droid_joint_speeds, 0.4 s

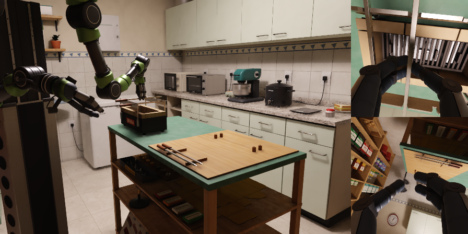R joints -11 -29 141 1 -35 -133, 438 -81 288, 53 59 -60, -84 41 -34, 15, tips 0 -17 145, 12 16 146, -12 16 147. L joints 91 14 107 -29 -102 -130, 32 686 213, 10 -5 -99, -88 46 -12, 1, tips 0 9 144, 12 -8 146, -12 -8 146. Torso joints 792. Base. Camera 1097 -708 440, -49 85 -20, 87 50 -2

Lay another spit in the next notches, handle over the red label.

[0.00, 0.00, 0.00, 0.00, 0.00, 0.00, 0.88, 0.000, 0.000, 0.000, 0.000, 0.000, 0.000, 0.000, 0.000, 0.000, 0.00, -0.03, -0.06, 0.01, 0.08, 0.04, 1.00, 0.000, 0.000, 0.000, 0.000, 0.000, 0.000, 0.000, 0.000, 0.000, 0.000, 0.000, 0.000, 0.000]
